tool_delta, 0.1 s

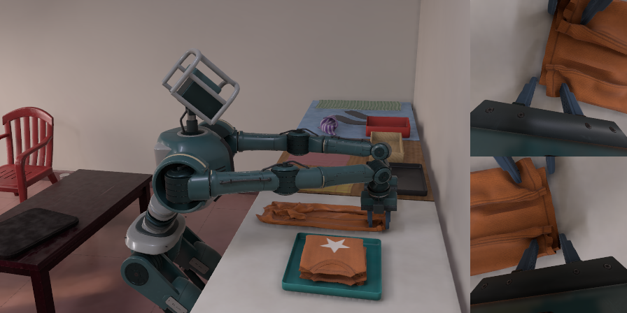R 450 762 1575, 11 97 22, 96 -5 -26, 42. L 485 764 1696, -3 98 -19, -97 2 24, 46. Base. Camera 781, -1 31 95, 100 3 0

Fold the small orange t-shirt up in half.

R500500504500500500494 L499500504500500500494 B500500500
